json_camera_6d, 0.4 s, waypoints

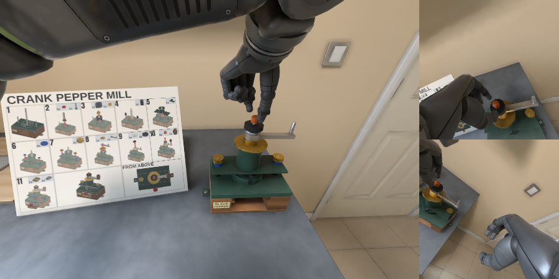R 319 -46 189, 0 85 52, -1 -52 85, 36, tips 15 21 124, 23 72 125, 6 72 126, -10 40 66, -21 39 60. L 91 -58 307, 18 74 64, 30 58 -76, 15, tips 15 -26 124, 15 -68 126, 6 -44 73, -10 -40 66, -22 -39 60. Base. Head 0 17. Camera 363, 0 -85 -52
{"right": {"position": [0.319, -0.046, 0.189], "rotation": [-1.000, 0.007, -0.004, -0.007, -0.520, 0.854], "gripper": 0.036, "thumb": [0.015, 0.021, 0.124], "index": [0.023, 0.072, 0.125], "middle": [0.006, 0.072, 0.126], "ring": [-0.010, 0.040, 0.066], "little": [-0.021, 0.039, 0.060]}, "left": {"position": [0.091, -0.058, 0.307], "rotation": [0.937, -0.329, 0.114, 0.296, 0.581, -0.758], "gripper": 0.015, "thumb": [0.015, -0.026, 0.124], "index": [0.015, -0.068, 0.126], "middle": [0.006, -0.044, 0.073], "ring": [-0.010, -0.040, 0.066], "little": [-0.022, -0.039, 0.060]}, "base": [0.000, 0.000, 0.000], "head": [-0.001, 0.297]}

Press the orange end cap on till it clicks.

{"right": {"position": [0.319, -0.046, 0.188], "rotation": [-1.000, 0.006, -0.004, -0.007, -0.520, 0.854], "gripper": 0.035, "thumb": [0.015, 0.022, 0.124], "index": [0.023, 0.072, 0.125], "middle": [0.006, 0.072, 0.126], "ring": [-0.010, 0.041, 0.065], "little": [-0.021, 0.039, 0.060]}, "left": {"position": [0.091, -0.076, 0.296], "rotation": [0.940, -0.325, 0.108, 0.288, 0.582, -0.761], "gripper": 0.015, "thumb": [0.015, -0.025, 0.125], "index": [0.015, -0.068, 0.126], "middle": [0.006, -0.044, 0.075], "ring": [-0.010, -0.040, 0.066], "little": [-0.021, -0.039, 0.060]}, "base": [0.000, 0.000, 0.000], "head": [0.000, 0.299]}
